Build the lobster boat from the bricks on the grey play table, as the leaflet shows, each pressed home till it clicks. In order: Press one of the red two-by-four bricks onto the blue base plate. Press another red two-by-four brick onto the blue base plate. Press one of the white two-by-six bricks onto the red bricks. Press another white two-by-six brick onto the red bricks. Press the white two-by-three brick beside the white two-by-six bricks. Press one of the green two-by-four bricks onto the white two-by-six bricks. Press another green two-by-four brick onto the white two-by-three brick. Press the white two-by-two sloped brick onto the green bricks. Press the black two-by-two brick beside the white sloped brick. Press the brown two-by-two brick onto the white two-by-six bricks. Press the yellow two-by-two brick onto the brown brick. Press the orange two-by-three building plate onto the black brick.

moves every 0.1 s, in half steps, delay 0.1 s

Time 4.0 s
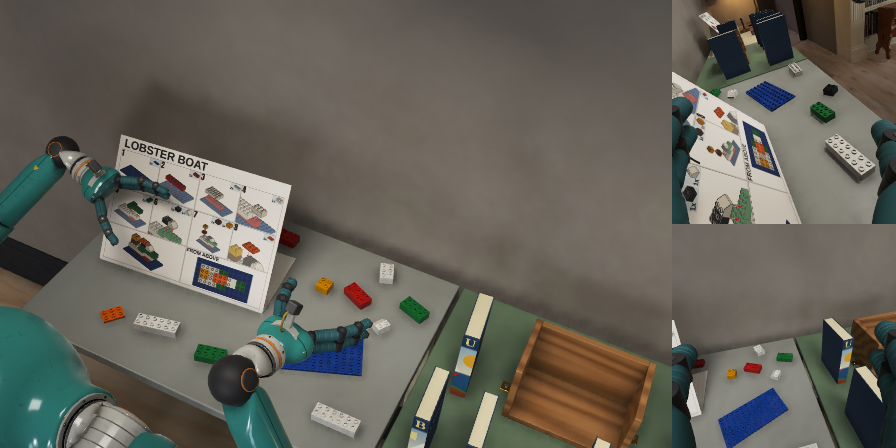C543 R508757478557521579580504441126t500425646i512574647m488574647e499810403 L410807583578522441437529428126t500575645i512426647m488426647e316835579

hold
R500496500 L500494500
R499484498e497482492 L500482500e504488499
R498468497502500499500e494468487 L499466498502500499500e507472496
R498454497e493454486 L499454498e507458496
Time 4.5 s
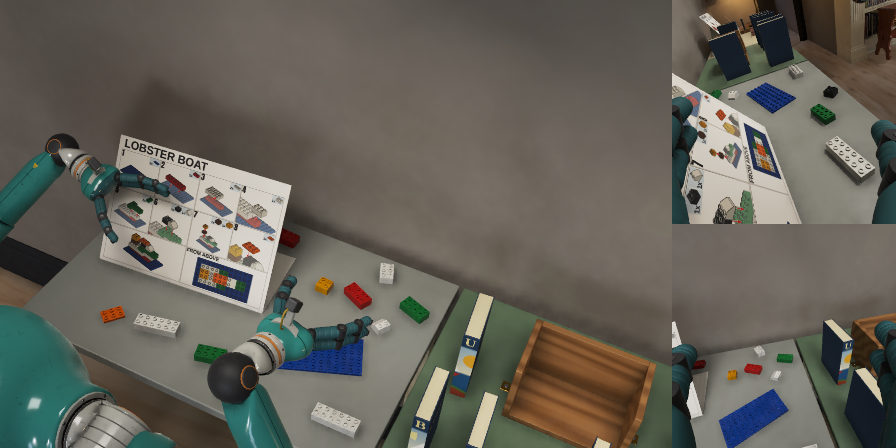C543 R507755478557521579580504441126t500425646i512574647m488574647e499808402 L410804583578522441437530428126t500575645i512426647m488426647e316834579

R499444498e493444486 L500446500e506452498
R499446498e494444487 L500446500500500500500e506450498
R499450498502500499500e492448488 L500448500502500499500e502450496
R498454497e491454487 L499454498e501452494
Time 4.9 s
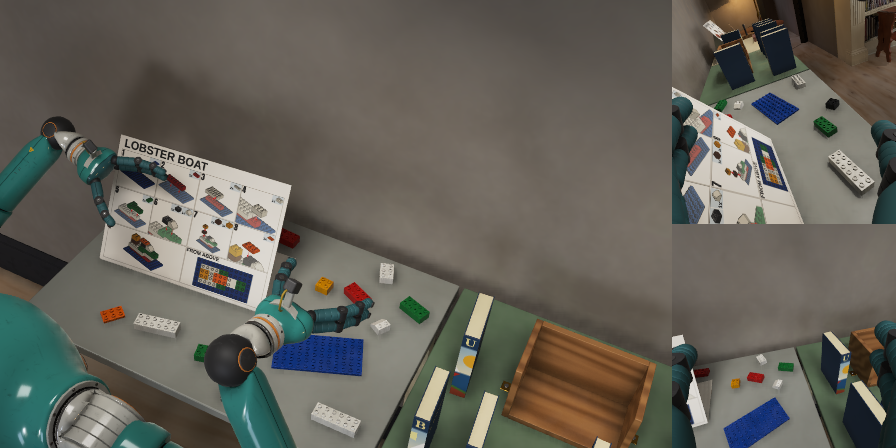C543 R507743477557520579580504441126t500425646i512574647m488574647e497797399 L410792582578522441438531428126t500575645i512426647m488426647e318824578

R498458497e491458489 L499458498e502454492
R497458499e489456488 L500458500e501452490
R498456501e488452486 L500456500e501448490
R499458498e486454483 L500456500e501448487
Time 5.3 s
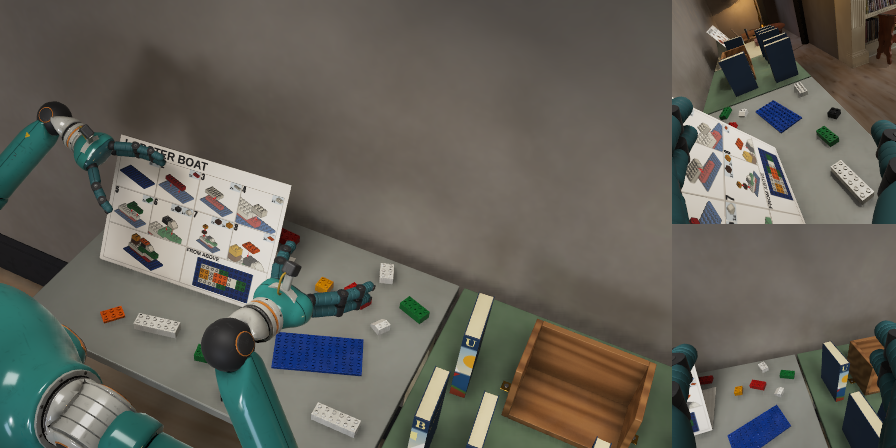C543 R507733477558519580580505441126t500425646i512574647m488574647e495787397 L410782582578522442438531428126t500575645i512426647m488426647e318814577

R499462498e483456482 L500462500500500500500e500448486
R501464502e481456479 L500466500e499448484
R505476504498500501500e479460476 L501476502498500501500e501452480
R506492506497500502500e479472476 L502494503e499464481
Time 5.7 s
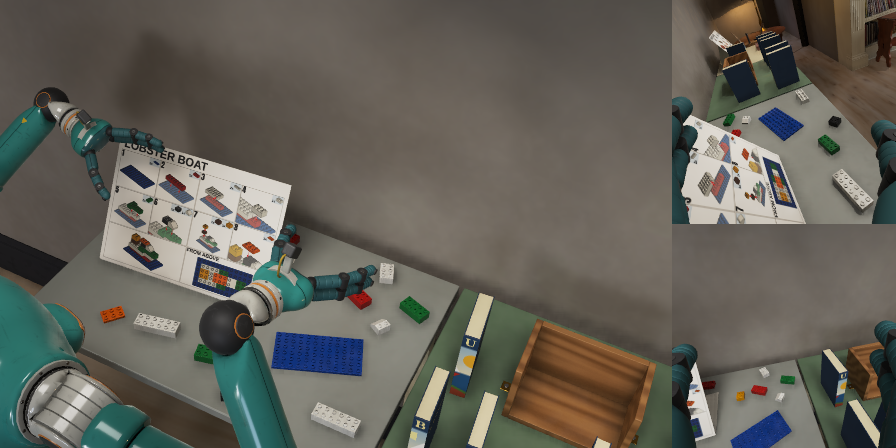C543 R507725477558519580580505441126t500425646i512574647m488574647e492777393 L410774582578522441438531428126t500575645i512426647m488426647e318802574

R506506508e487488484 L502508503498500504500
R504508507498500501500 L501512502
R501502502
hold
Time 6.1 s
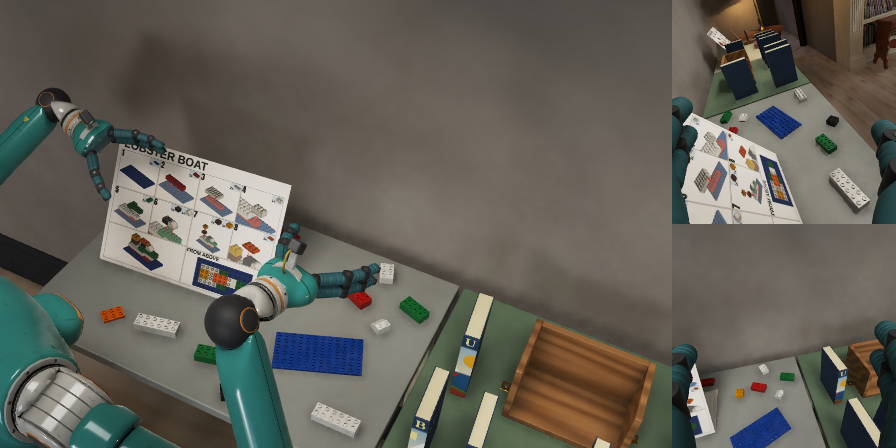C543 R508726478557522579580505440126t500425646i512574647m488574647e489774389 L410776583578522441437528428126t500575645i512426647m488426647e318798571

hold
hold
L503496498
L508494494501502502500
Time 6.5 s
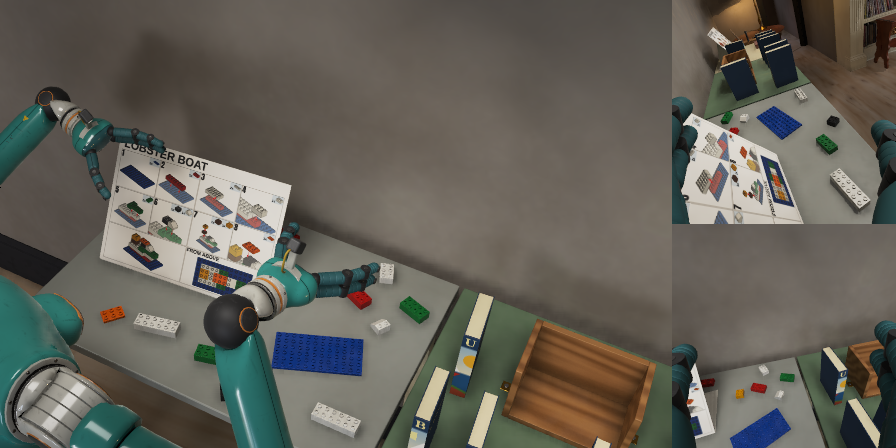C543 R508725478557521579580504441126t500425646i512574647m488574647e489773389 L410775583578522441437529428126t500575645i512426647m488426647e318798571

L517494489501502504500
L525492483501504509500e509478513
L532492479502506511500e510466519
L535490477503506512500e514460522
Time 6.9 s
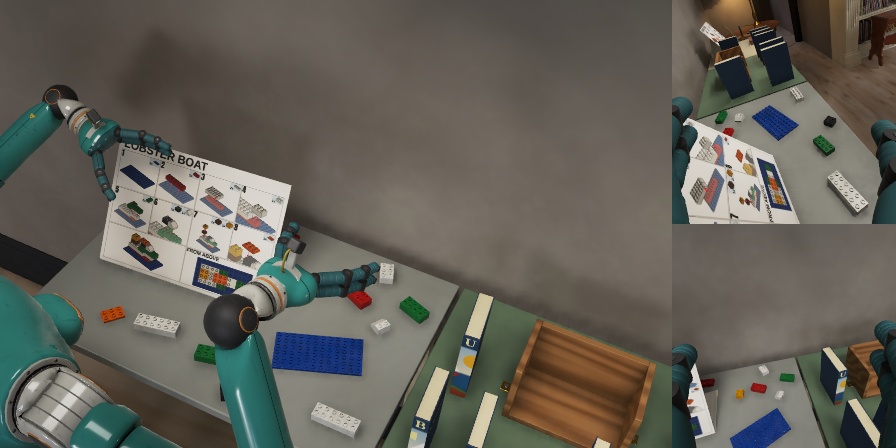C543 R508725478557521579580504441126t500425646i512574647m488574647e489773389 L415774580575526439434527430126t500575645i512426647m488426647e320796573

L538492475503504515500e518458519
L540492473505504518500e519450521
L540494473506504520500e520444523
L538500475505502523500e519440521
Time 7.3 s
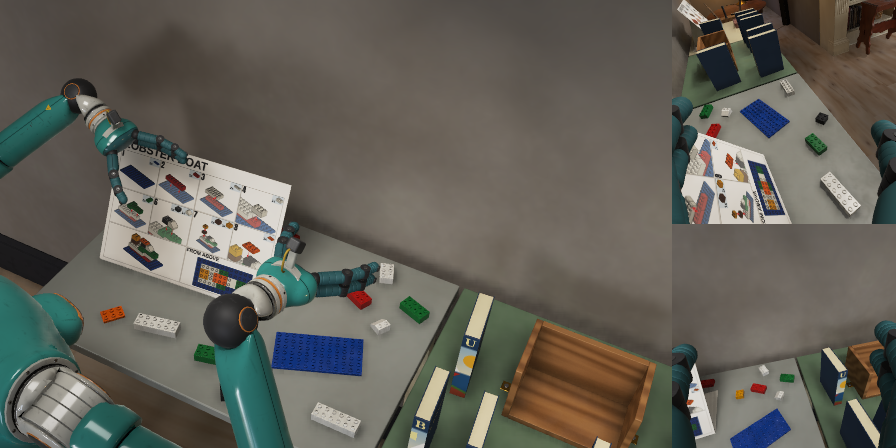C543 R508725478557521579580504440126t500425646i512574647m488574647e489773389 L423773574569537437428520433126t500575645i512426647m488426647e324786577

L536502478507498524500e515436519
L531504485509496525500e514428517
L525510491509492525500e512428514
L520508501509488525500e508426512
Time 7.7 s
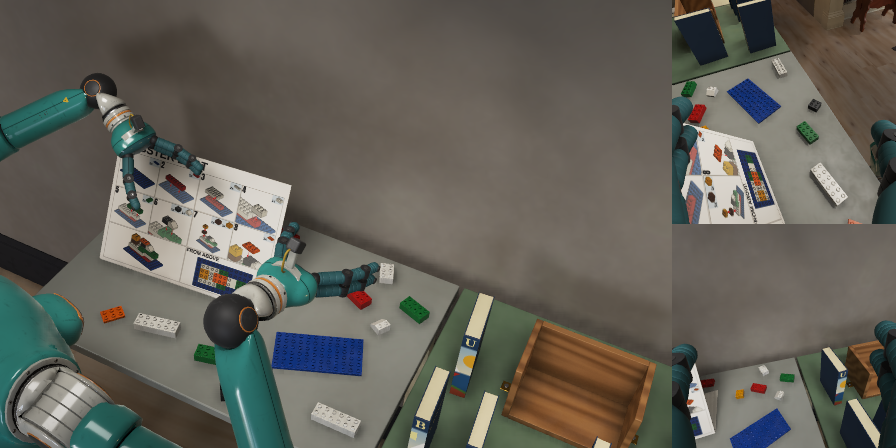C543 R508725478557521579580504440126t500425646i512574647m488574647e489773389 L429774570562550440426511433126t500575645i512426647m488426647e328772582

L514510510509486525500e506424508
L508512519509482525500e501426504
L500508526511480524500e498426501
L494508535510478522500e493430497
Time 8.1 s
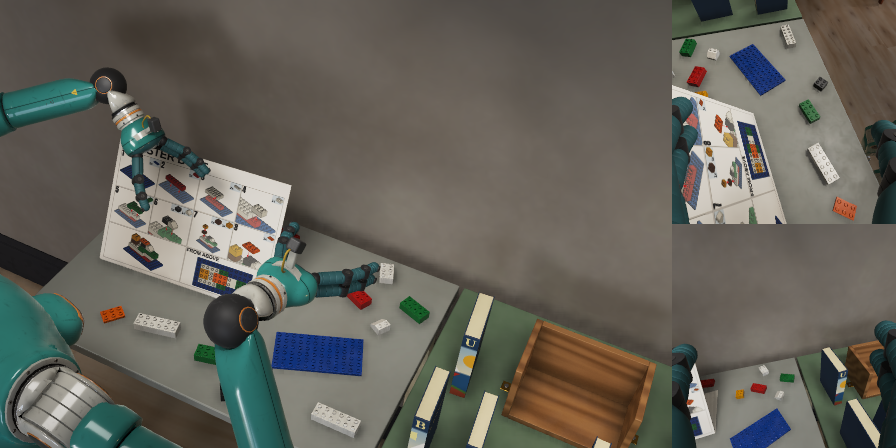C543 R508725478557521579580504440126t500425646i512574647m488574647e489773389 L433777573556567452434502425126t500575645i512426647m488426647e329756583

L488506544508476519500e489434495
L483502547508474516500e486436493
L479502548508474516500e484444491
L479498548508476512500e484450491
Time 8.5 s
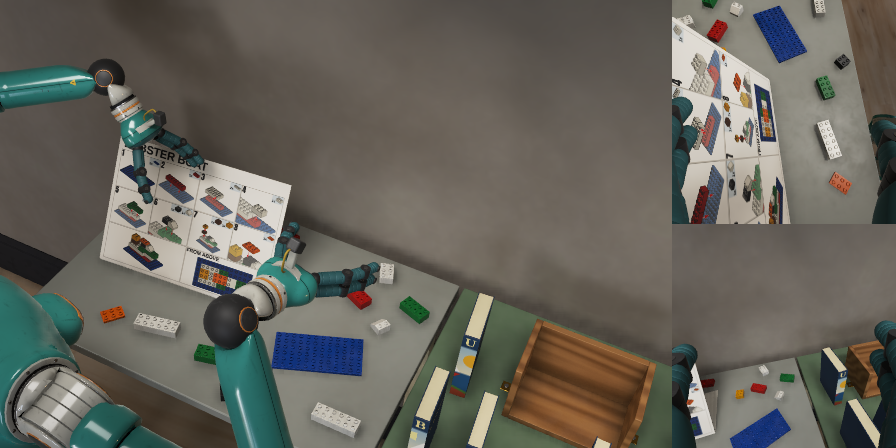C543 R508725478557521579580504441126t500425646i512574647m488574647e489773389 L430779583554577466448499415126t500575645i512426647m488426647e327742582

L476496547507476510500e484456491
L474496544506478508500e484462491
L478492539504480507500e486466490
L481494532503482505500e490474492
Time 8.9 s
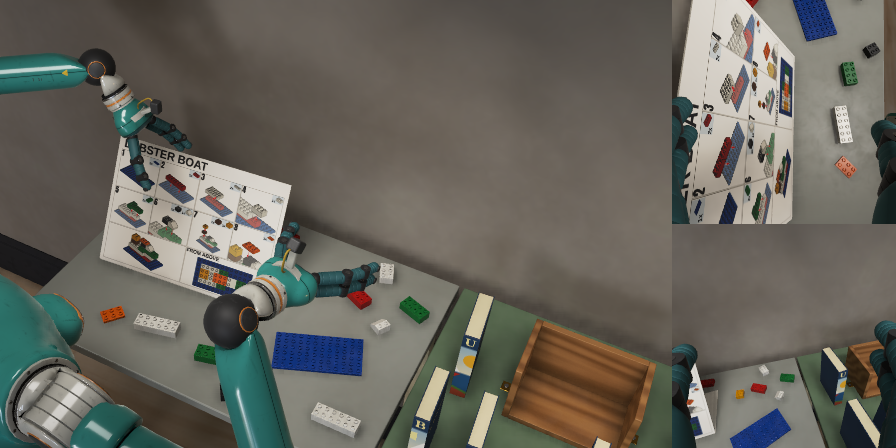C543 R508725478557521579580504441126t500425646i512574647m488574647e489773389 L425778593553582479463499407126t500575645i512426647m488426647e324733580

L483496528502486503500e491480494
L487496520502490503500e491484494
L492498513e495490496
hold
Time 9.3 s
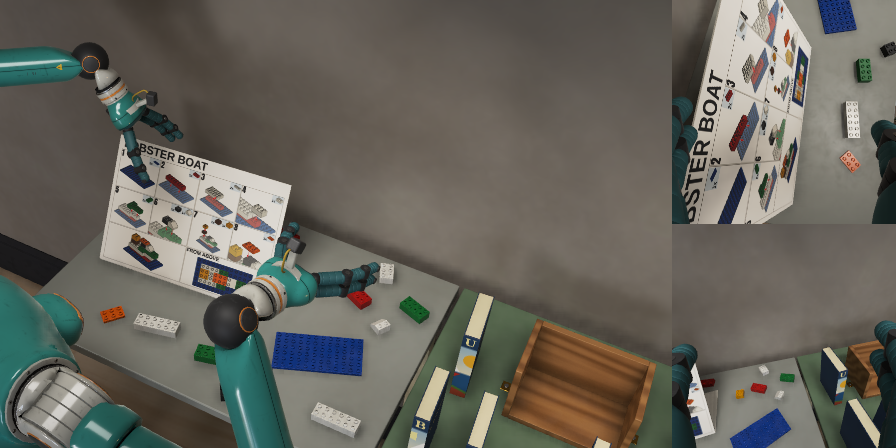C543 R508725478557521579580504441126t500425646i512574647m488574647e489773389 L421777598552584485472500404126t500575645i512426647m488426647e322728579

L498500501
hold
hold
L500500500500498500500
B504499496
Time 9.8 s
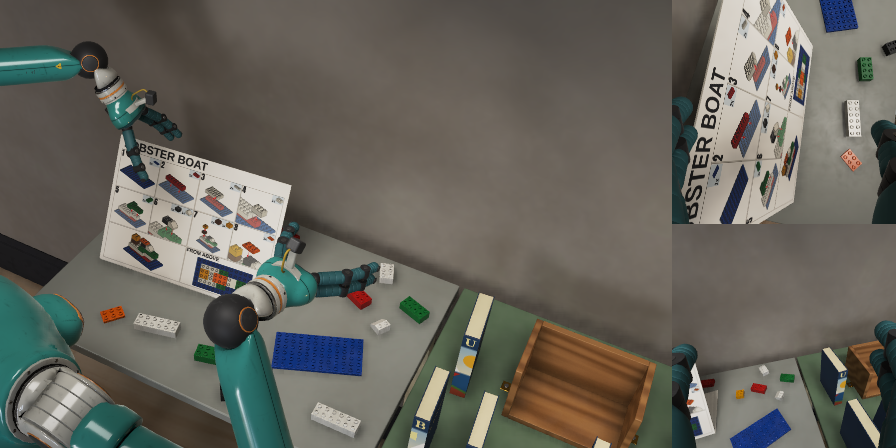C543 R508725478557521579580504441126t500425646i512574647m488574647e489773389 L421777599552584485473500404126t500575645i512426647m488426647e321728579

B515497486
B528494473
B541491461
B551488451
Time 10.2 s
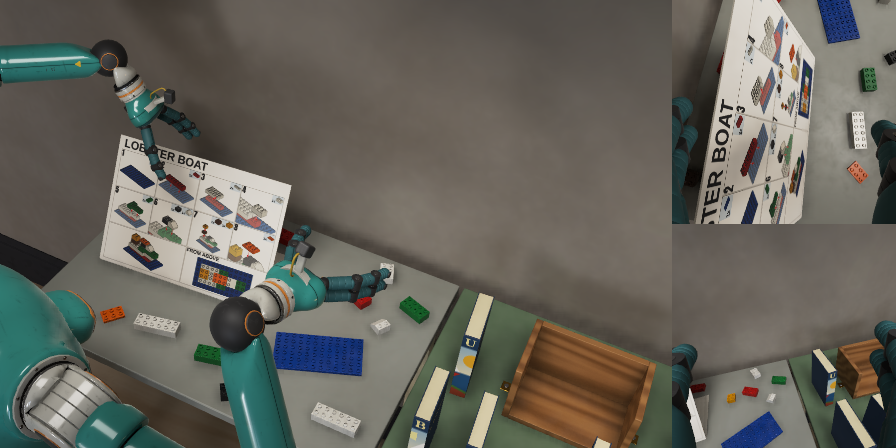C543 R514725474562521576577504436126t500425646i512574647m488574647e491773388 L434777600552584483468500405126t500575645i512426647m488426647e331727584

B557487445
B560486441
B560485442
B558486444
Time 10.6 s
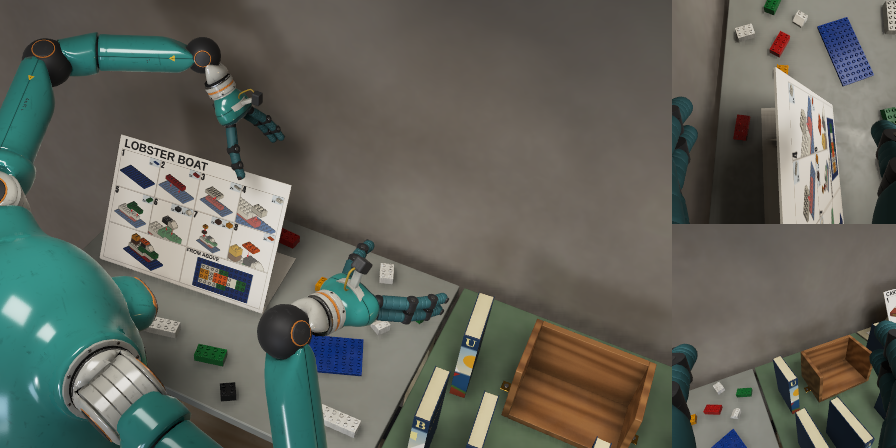C543 R537725465573521564565504424126t500425646i512574647m488574647e499773383 L479777602548584474453500412126t500575645i512426647m488426647e371728602

B552488450
B542490458
B530493470
B518496482
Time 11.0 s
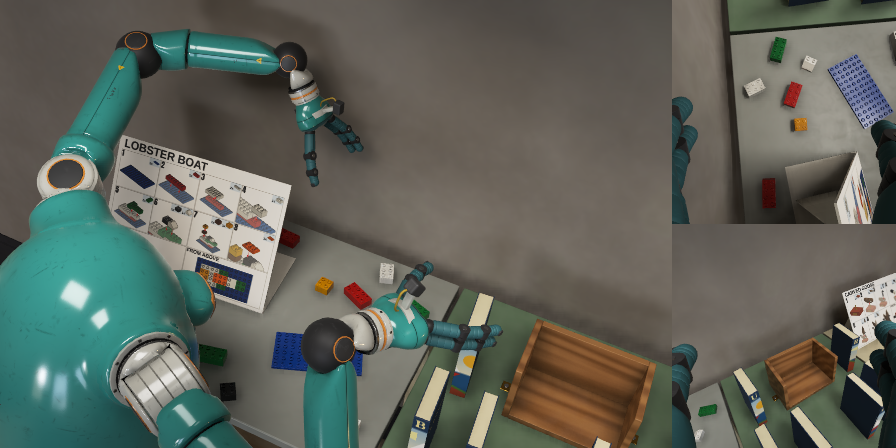C543 R555726454582522554554505416126t500425646i512574647m488574647e505773378 L517778597543584467441499419126t500575645i512426647m488426647e412728613

hold
L494498499
hold
hold
